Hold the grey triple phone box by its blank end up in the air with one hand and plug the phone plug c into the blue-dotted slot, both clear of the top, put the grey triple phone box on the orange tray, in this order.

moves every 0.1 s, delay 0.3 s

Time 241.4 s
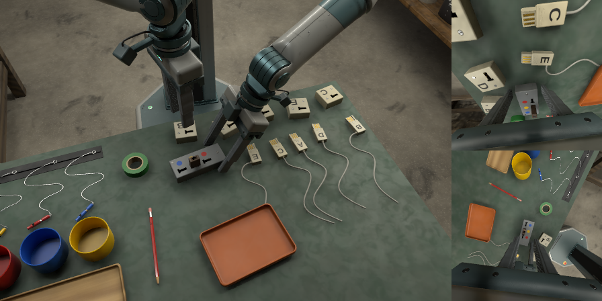C554 R477647375500600500446500584037e402576415 L492693383455587479543500410057e581603450

L500499501500500500490
L500499501500500500490
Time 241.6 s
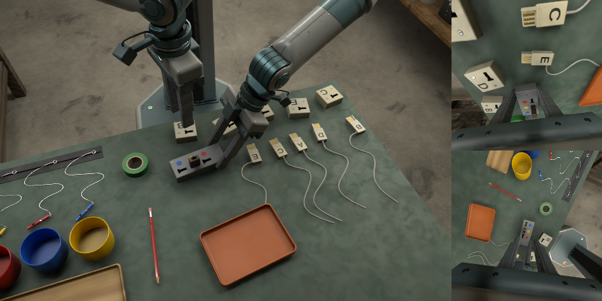C554 R477647375500600500446500584037e402576415 L492693383455587479543500410054e581603450

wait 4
L499494501
R500499501500501500500 L500487502
R503500502500503500500 L501473503498501500500
R506502503500506500500 L505461506496503500500
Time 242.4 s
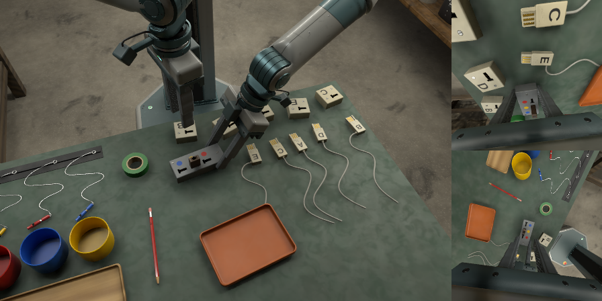C554 R477647375500600500446500584037e402576415 L492693383455587479543500410054e582603450

R514505504500512500500 L512455511492507500500
R520508505500518500500 L519458517488511501500
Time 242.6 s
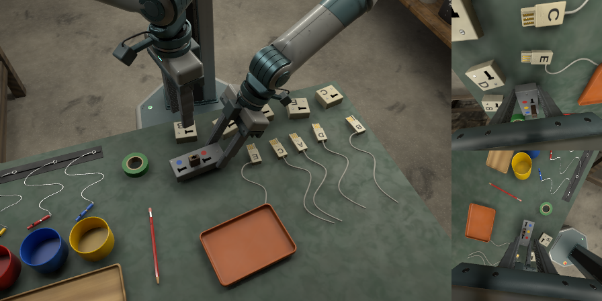C554 R478647375500600500447500585037e402576415 L492690383455587479543500410054e582602451

R526510506500523500500 L524466521484514501500
R528511506499525500500 L526475524482515502500e542499537
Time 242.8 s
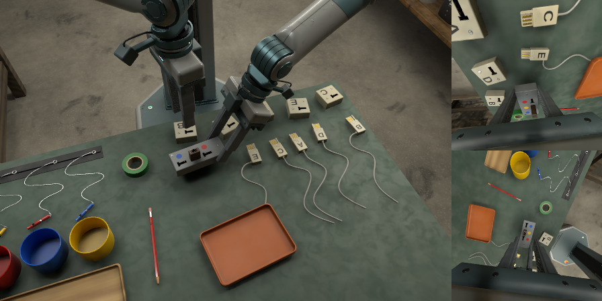C554 R479647375500600500452500587037e403576415 L493683384454586477540497409054e585598453

R529512506499525500500 L527482525482516502500e540503538
R528512506499525500500 L526485525482516502500e540509540
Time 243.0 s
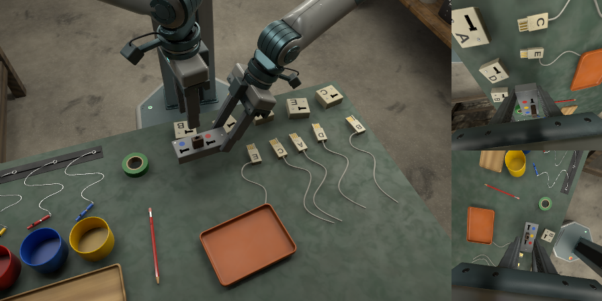C554 R483649376500600501462499593037e407577415 L497677387452584473534489406054e591596458

R527512506500525500500 L526486525482516501500
R528511506500525500500 L526486525482516501500
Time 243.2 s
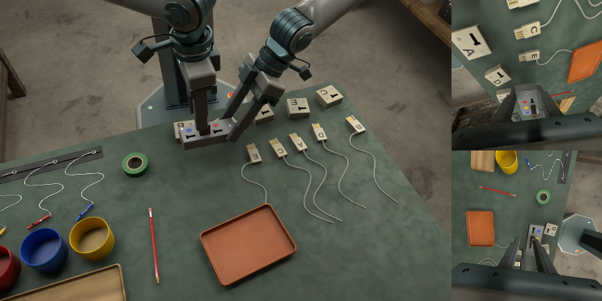C554 R488651377500600500476500597037e411577415 L502674391449580469526480405054e598595465

R528511506500525499500 L526487526482516501500
R528512506500525499500 L526486526482516502500
